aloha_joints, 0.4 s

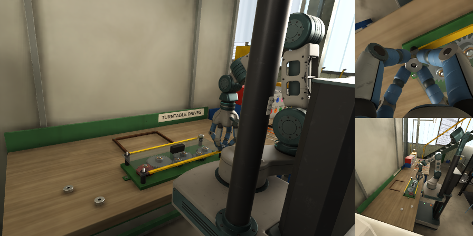R joints 111 -112 4 131 0 45 -19, 281 -153 74, 0 0 -100, 94 33 0, 21, tips 0 -20 157, 20 0 157, 0 21 157, -20 0 157. Torso joints 583. Base. Camera -290 505 443, 77 -56 -30, -57 -82 6
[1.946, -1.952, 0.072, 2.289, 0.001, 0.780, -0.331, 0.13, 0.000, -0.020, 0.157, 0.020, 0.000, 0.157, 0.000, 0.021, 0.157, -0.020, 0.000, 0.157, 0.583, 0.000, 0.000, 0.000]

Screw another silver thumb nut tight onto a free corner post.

[2.067, -2.047, 0.133, 2.214, 0.005, 0.791, 0.554, 0.04, 0.000, -0.006, 0.150, -0.003, 0.000, 0.145, 0.000, -0.002, 0.145, 0.001, 0.000, 0.145, 0.584, 0.000, 0.000, 0.000]
